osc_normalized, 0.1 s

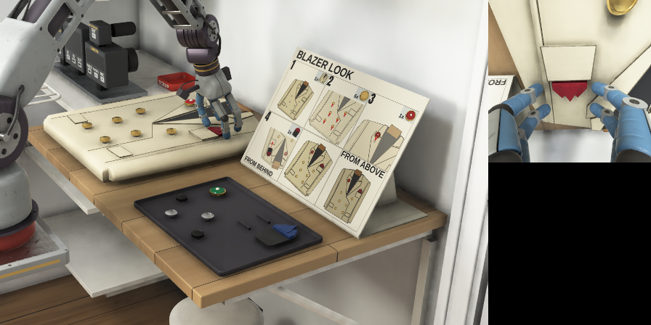R 929 243 62, 29 2 -96, 0 100 2, 71, tips 19 -47 147, 18 40 147, -18 40 147, -18 -39 147. Camera -33 -1248 744, 52 75 -40, 83 -56 3

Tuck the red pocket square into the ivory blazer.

[0.000, 0.003, 0.012, 0.000, 0.000, 0.000, -0.38, 0.003, -0.032, -0.003, 0.000, 0.026, 0.000, 0.000, 0.025, 0.000, 0.000, -0.027, 0.000]
